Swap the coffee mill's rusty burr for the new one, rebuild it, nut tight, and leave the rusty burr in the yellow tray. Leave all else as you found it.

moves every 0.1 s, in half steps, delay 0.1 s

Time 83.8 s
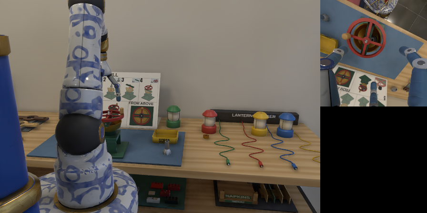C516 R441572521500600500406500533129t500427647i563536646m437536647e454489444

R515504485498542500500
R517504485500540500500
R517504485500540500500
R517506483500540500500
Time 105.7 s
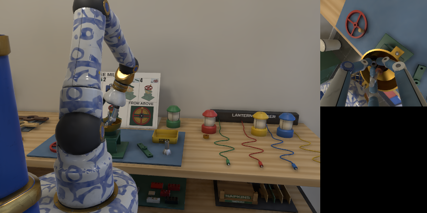C516 R445596512460592499592540500014t500486646i513508647m486508647e455492450

R502492502
R502494500
R502498500
hold
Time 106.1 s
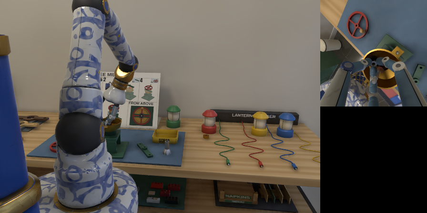C516 R444594512460591499592540500014t500486646i513508647m486508647e455492449

hold
R500492502
R498480502
R498472500
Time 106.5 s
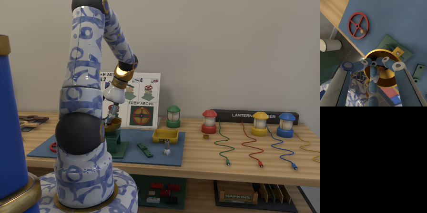C516 R444592512460591499591540500014t500486646i513508647m486508647e455491448

R496468502
R486462505500502502500
R477462512500502504500
R472464528501502512500
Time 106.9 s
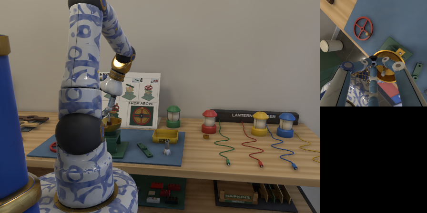C516 R441584513459591499591541499014t500486646i513508647m486508647e454489444

R468468546503504518500
R471480560504506522500
R476494568504508526500
R484510575505508533500
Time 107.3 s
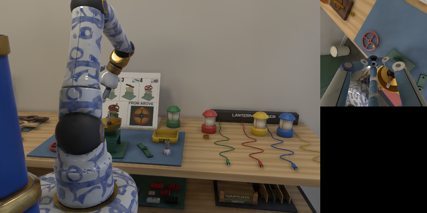C516 R433577523447585503585553497014t500486646i513508647m486508647e454491448

R490524575505510535500
R494536570505510535500
R499546566505510535500
R503558558505508535500
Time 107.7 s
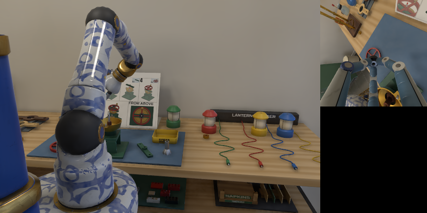C516 R430582539429570508569572494014t500486646i513508647m486508647e460502462

R506566551505508535500
R506574545505510535500
R509578537505508533500
R512580527504506528500
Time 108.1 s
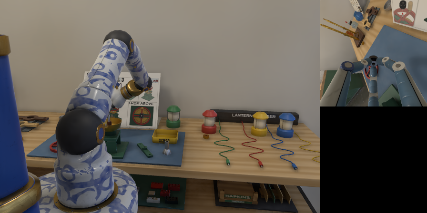C516 R430596550414550514549587493014t500486646i513508647m486508647e469518474

R512582521502506526500e515582533
R511578515502506520500e510574527
R509572509503504514500
R508556505
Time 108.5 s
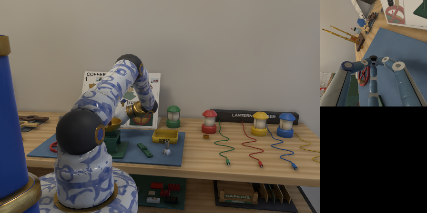C516 R431611554408534517534594493014t500486646i513508647m486508647e476538482

R506542502500502502500
R504530500
R504520500
R504516502
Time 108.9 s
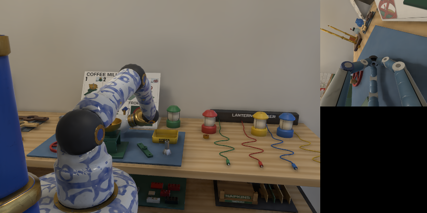C516 R432619554407532518532595493014t500486646i513508647m486508647e478546484

R502512502
hold
hold
hold
R504504502t500503498i493495496m508496496
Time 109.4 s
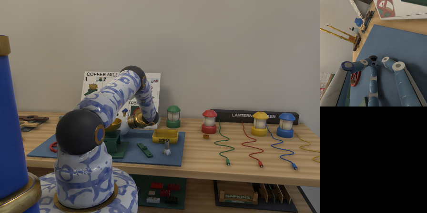C516 R432621554407533518532595493014t500486646i513508647m486508647e478548484

R504506502t500494500i501500498m499501498
Rt500485500i511506499m490506499
R502502500t500483501i514508500m487509500
R504498500i513508501m488508501
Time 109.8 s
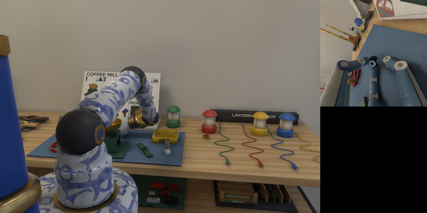C516 R432621554407533518532595494026t500476646i518510646m482510646e478548484

R508498501i510507501m490507501
R514498499i507506500m492506501
R516494499i505505500m494505500
R512484499497500490500
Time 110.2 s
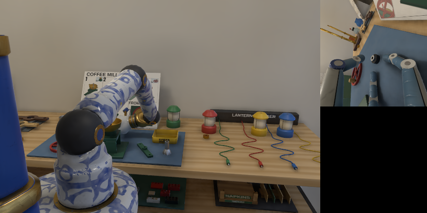C516 R433620554407533518532595493050t500468647i529516647m471516647e478547484

R506478500494500475500i499500500m501500500
R500478500491500461500i498498500m503498500
R496480502490500451500i497498500
R490482503488498445500i498498500
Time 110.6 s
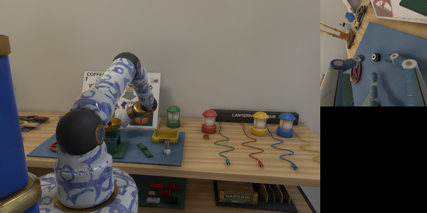C516 R434616554417553516552585489051t500468647i529517647m471517647e473536482

R488486505488498445500m501499500
R485490507488500445500
R484494505488500445500
R479496506490500445500
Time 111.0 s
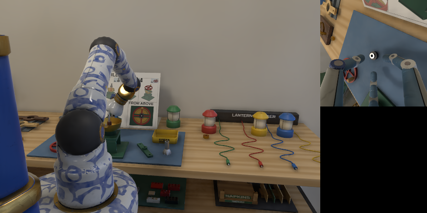C516 R432613554444582510581557483048t500468647i528516646m472516646e457523479

R479498506490500445500
R478500504488500445500
R475504506488500445500
R477506506492500455500
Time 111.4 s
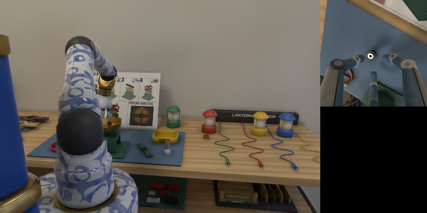C516 R429612555481598503596519479048t500468647i528516646m472516646e438522478

R480508504494500469500
R490508501497500486500
R498506500
hold
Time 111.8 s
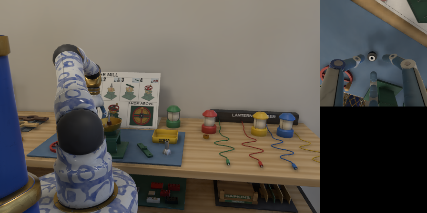C516 R426613556500600499598500479048t500468647i528516646m472516646e427529478

hold
hold
hold
R502504498
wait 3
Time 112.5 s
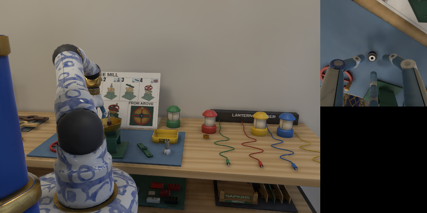C516 R425613556500600500598500479048t500468647i528516646m472516646e427529478

R500504500500466500500
R496506502500432500500e488510499
R494506502500416500500
R496508500500410502500
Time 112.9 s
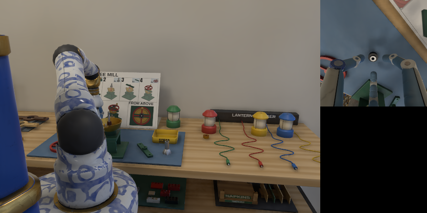C516 R424614556501600499599500512048t500468647i528516646m472516646e427529478

R498506500502408502500
R496506502502408502500
R496506502500408500500
R498508500500410500500
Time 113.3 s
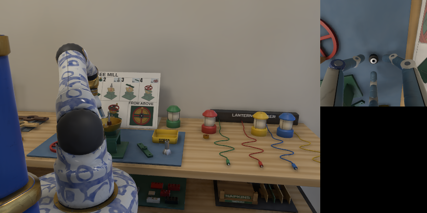C516 R423614556500600500568500574048t500468647i528516646m472516646e430528479

R496508500500410502500
R498508500500410502500
R498512500500410502500
R500514500500414502500
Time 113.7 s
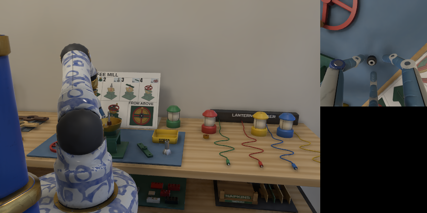C516 R422616556500600500504500600048t500468647i528516646m472516646e433528480

R500522500500448500500
R502528500
R502528500
R502524500
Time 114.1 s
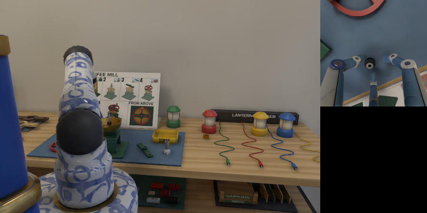C516 R421620556501600499473501596048t500468647i528516646m472516646e434530481

hold
R502506498
hold
hold
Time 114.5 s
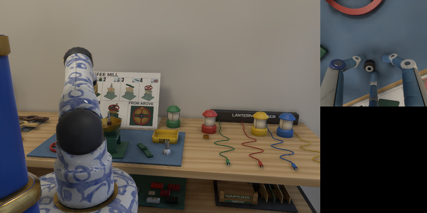C516 R421623556501600500473501596048t500468647i528516646m472516646e434531481

R502504502t500504500i498499500m502499500
R502504504500500502500t500506500i496498500m504498500
Rt500506500i496498500m504498500
Rt500506499i496498500m504498500
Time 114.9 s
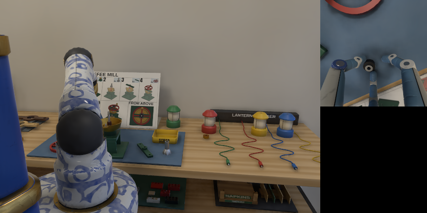C516 R421623557500600500473500596042t500472647i525515646m473515646e434532481

Rt500506500i496498500m505498500
Rt500505500i496498500
R502498500t500505500i496498500m505498500
R502492498500500504500t500506500i496498500m505498500
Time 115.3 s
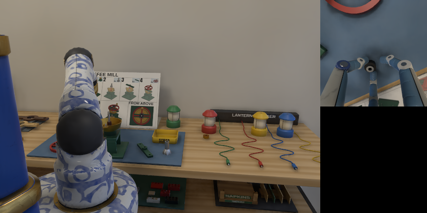C516 R421622557500600500473500596033t500479647i521512647m476513647e435532482

R504484500505500518500t500501500i496497500m500500499
R508482501509500533500i496497500m500500499
R510486501510500545500t500499499i496497500
R508488501512500549500i496498500m500499500
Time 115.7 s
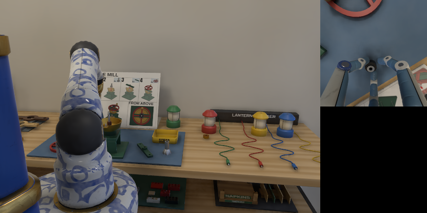C516 R421619557484599504473491596028t500479647i516509647m476514647e440526480

R508488503512500551500i495498500e569486496
R508490501512500551500i495498500
R508492503512500551500i495497500
R508494505512502551500i495497500
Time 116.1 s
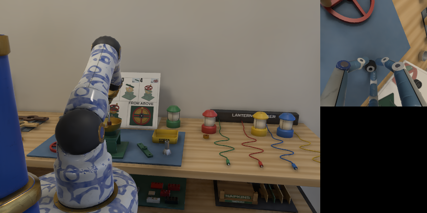C516 R421616557450585513480474594025t500479647i511507647m476514647e458523479

R505496506512502553500i495497500
R503500506514500553500i495497500
R503506506514500551500t500502499i497498498m503498499
R504512504512500551500t500506498i493496495m508495497
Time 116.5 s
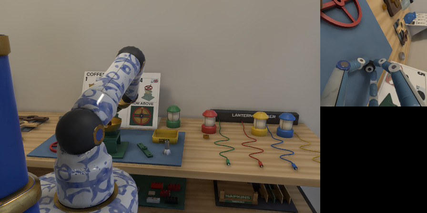C516 R420615558422560519492460591021t500479647i506504647m476514647e477531479

R504518504512500551500t500510496i490494492m513493494
R506520504512502549500t500511495i489494492m514492494
R506518502509502537500i490494493
R506516500506502523500i491495494
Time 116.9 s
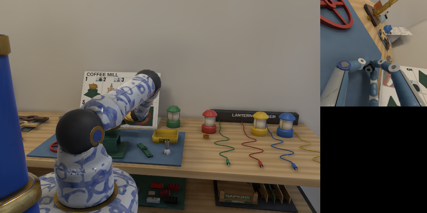C516 R419617558407528523508453588017t500481646i504502645m478513646e490551480

R504514500
R504512502
hold
hold
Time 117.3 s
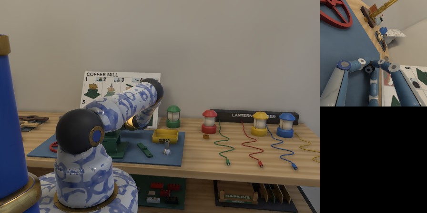C516 R419619558405521524511451587016t500481646i504502645m478513646e492558480

R502502500
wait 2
R502504502t500507497i493497496m509493496
R502506502t500502499i498499499m503498499
Rt500499500i501500500m499500500
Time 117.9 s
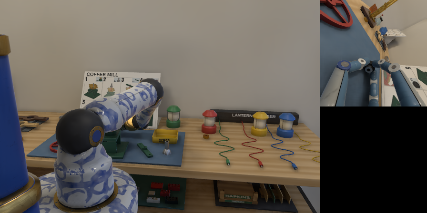C516 R419619558405521524511451587017t500481646i504503645m478513646e492558480

R504504500t500499500i501500500m499501500
Rt500498500i501501500m499501500
Rt500498500i502501500m498501500
Rt500494500i507504500m495502500
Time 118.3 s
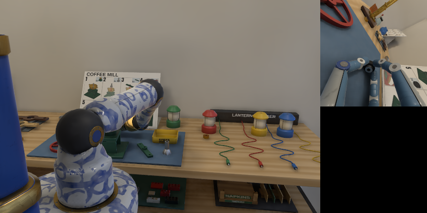C516 R419620558405521524511451587021t500479646i506503645m476515646e492559480

Rt500489500i517510501m490505500
Rt500492500i519511501m493504500
R502500502i515509501m496502500
R508494501m497501501
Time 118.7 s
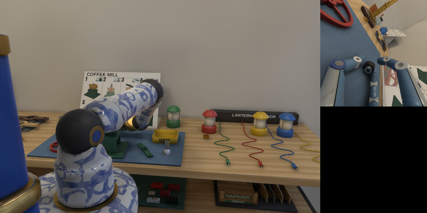C516 R419620558405521524511451587042t500469646i519511646m470518646e492559480

R512488499500500498500m497500501
R510484501495500486500t500499500m500499500
R506484500490498469500m502498500
R502486502488498455500m504498499
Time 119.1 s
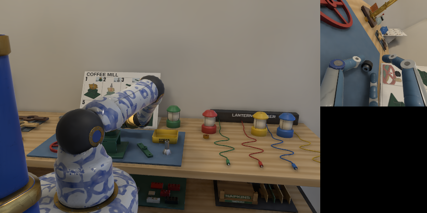C516 R421617558406526524509452587051t500469646i527516646m467519647e493553479

R498488502486498447500m504498500
R494488503487498443500
R492490505487500443500
R492492505485500443500
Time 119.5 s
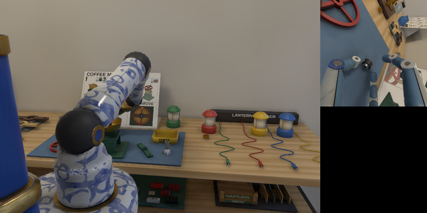C516 R421615558422560519492460591048t500468646i527516646m471516647e480533479

R490494505485500443500
R488498505485500443500
R486500503485500443500
R486502503485500441500
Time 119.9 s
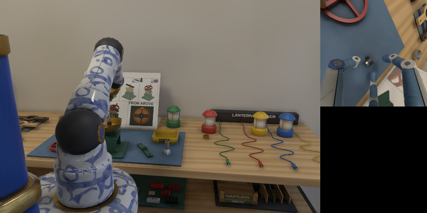C516 R420614559454588511479477595048t500468646i527516646m472516647e457524480

R484504505487498443500
R484506505490498453500
R488506501491500465500
R494506500495500482500
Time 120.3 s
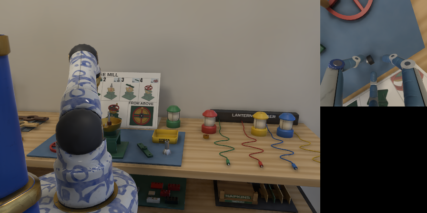C516 R417613560492600502473496596048t500468646i527516646m472516647e437530482

R498506500498500494500
hold
hold
hold
